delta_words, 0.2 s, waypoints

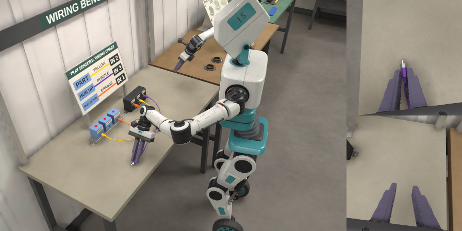R 26 1096 1864, -43 87 25, 50 0 87, 34. L -194 1229 1178, -27 84 -47, -87 0 50, 14. Base. Camera 2106, 0 62 78, 100 0 0

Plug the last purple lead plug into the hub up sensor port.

R right 0 L left 2 up 14 away 2 cw 2 close 13 B500500500
